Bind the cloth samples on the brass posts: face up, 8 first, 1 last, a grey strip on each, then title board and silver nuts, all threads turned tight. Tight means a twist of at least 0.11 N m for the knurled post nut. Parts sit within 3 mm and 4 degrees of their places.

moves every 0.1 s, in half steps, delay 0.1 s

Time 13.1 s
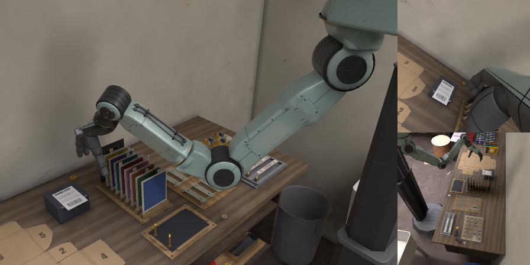C528 R424653473500600500432500573115t519487648i527625649m505626650r484626645e520642456

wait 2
Ri501500500m501500500r500488501
Ri502500500m502500500r500451492
Ri503500500m502500500r502430465
Rm502500500r503440438
Rr504472445
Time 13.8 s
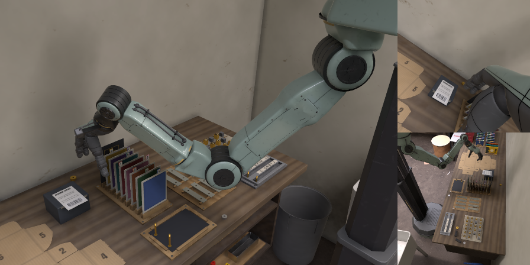C528 R424653473500600500432500573115t519487648i529625649m507626650r483576636e520642456

hold
Rr500500491
Ri500499500r500500497
R506506497500498502500t500504501i500494501m500496500
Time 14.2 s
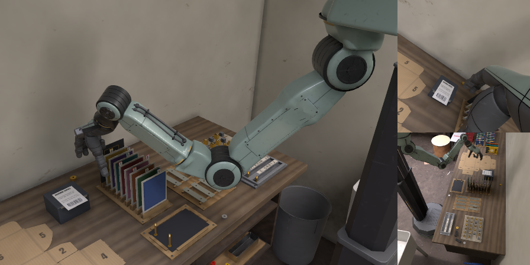C528 R424653473500600500432500573115t519487647i530625649m508626650r487548581e520642456

R519514490t500507501i500491501m500493500
R539526481501496506500t500510501i500489500m500490500
R560536471503492510500t500510500i500489500m500489500
R577542465503490512500t500510500i500490500m500489500
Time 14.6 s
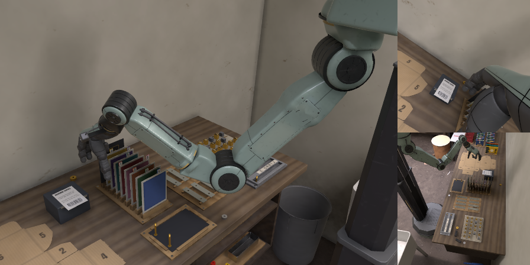C528 R427655472498600500431499572107t520492649i530617650m508621650r487548580e525647455

R585538466500488514500t500510500i500490500m500489500
R590532469501488512500t500511500i500489500m500489500
R594524473501490512500t500511500i500489500m500489500
R593516477501490512500t500511500i500489500m500489500
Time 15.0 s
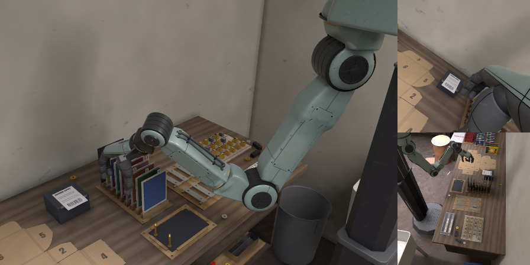C528 R443663464488599501426490566081t520505649i530603650m508607650r487548580e549660453

R593508479501490512500t500510500i500489500m500489500
R576502485499492508500t500510500i500489500m500489500
R554500490499494506500t500509500i500489500m500489500
R527502495t500509500i500489500m500489500
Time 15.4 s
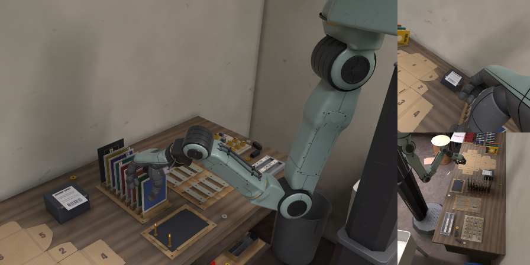C528 R463666459478598501422482560054t520518649i530589650m508592650r487548580e573666455

R508502499t500510500i500489500m500489500
Rt500510500i500489500m500489500
Rt500511500i500494500m500489500
Rt500511500i500496500m500495500
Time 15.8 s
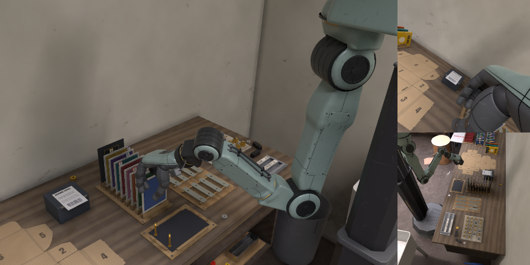C528 R468666458476597500421481559025t520531649i530574650m508577650r487548580e577666456

Rt500502499i500497499m500498499
Rt501513496i499491497m500493497r500500498 B500500498
Rt500502500i500499500m500498500r499500500 B500500493
Rt500504500i500499500m500499500 B500500488
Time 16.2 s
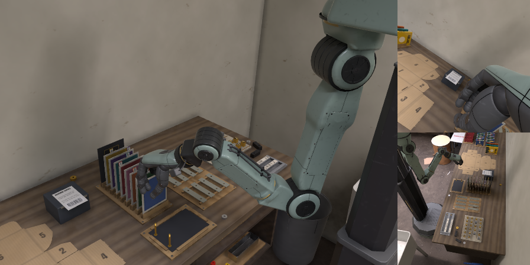C528 R468666458476597500421481559009t520541648i530567649m508570649r487549579e577666456

Rt501513496i499495498m500495498r500500498 B500500483
Rt499499501i501502501m500501501r500500501 B500500478
R500500502i501504501 B500500473
Rr500500502 B500500469
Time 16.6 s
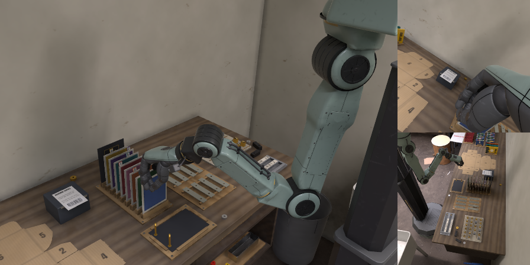C528 R469666464477597502424481563000t520550646i530565649m508565648r486548578e578666457

B500500465
B500500461
B500500457
B500500453
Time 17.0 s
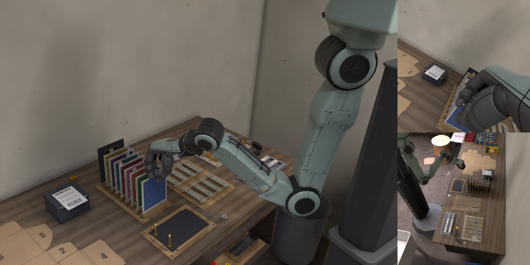C528 R472666478477597504431481570007t519543649i531569650m508569650r486548580e579666459

B500500450
R502500502 B500500447
B500500443
B500500440
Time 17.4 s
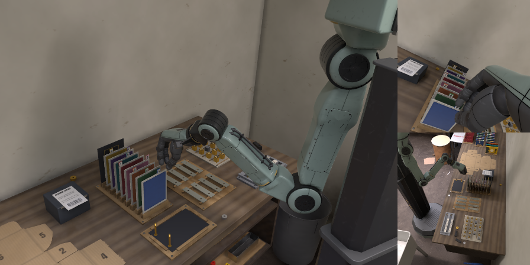C528 R479666497478597507443481580007t519543649i531569650m508569650r486548580e582666462

B500500438
B500500436
B500500434
B500500433
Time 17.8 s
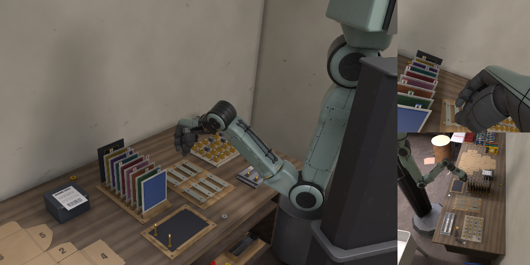C528 R492666519480597511459481589007t519543649i531569650m508569650r486548580e586666465

B500500432
B500500430
B500500429
B500500430
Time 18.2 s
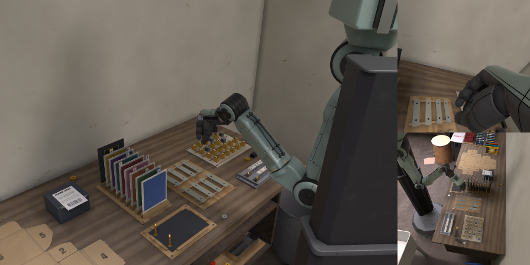C528 R510666540482597515479481596007t519543649i531569650m508569650r486548580e591666468

B500500430
B500500430
B500500431
B500500433
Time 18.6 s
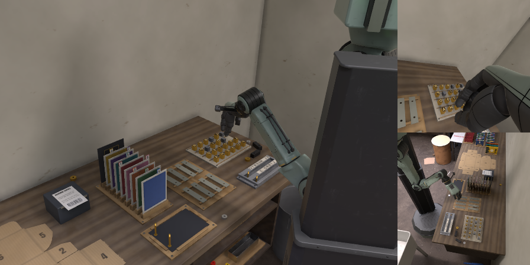C528 R530666556486597518497481598007t519543649i531569650m508569650r486548580e597666469

B500500435
B500500436
B500500437
B500500440
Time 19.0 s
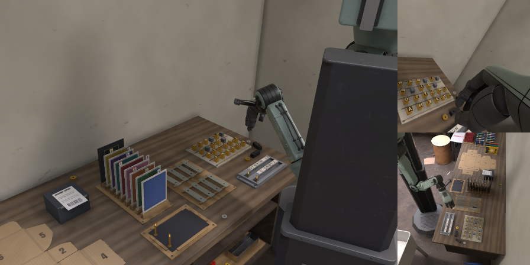C528 R557666569490597521519481596007t519543649i531569650m508569650r486548580e602666469

B500500443
B500500447
B500500449
B500500453
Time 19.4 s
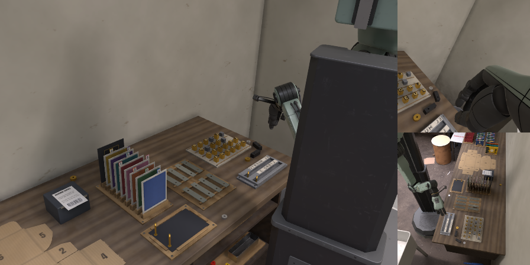C528 R580666574494597523536481591007t519543649i531569650m508569650r486548580e607666468

B500500457
B500500461
R498498500 B500500465
B500500469
